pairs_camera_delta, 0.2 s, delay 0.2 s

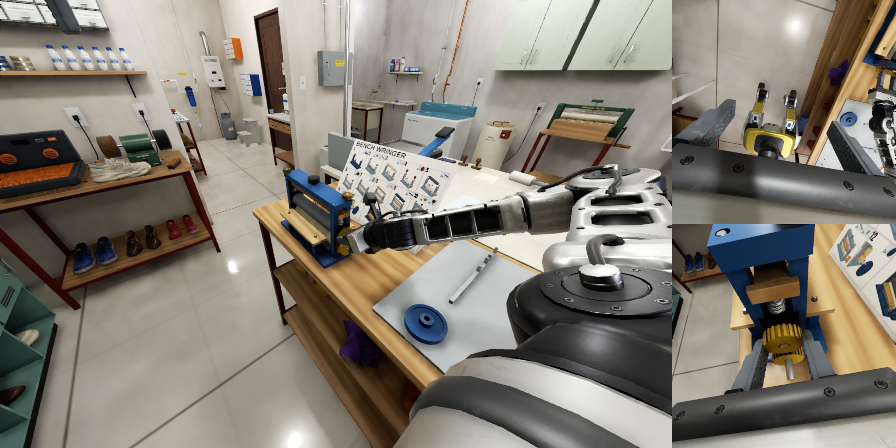R 33 35 632, -46 9 88, 80 -39 46, 40. L -244 -131 130, 0 82 57, 77 -36 53, 110. Base. Head -40 34. Camera 496, 0 -83 -56

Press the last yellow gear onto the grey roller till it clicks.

R: position x=+6 y=+5 z=-6 rotation rx=+0.0 ry=-0.3 rz=-0.1 grip=-10 | L: position x=+0 y=+0 z=-1 | base forward=+0 left=+0 turn_left=+0.0
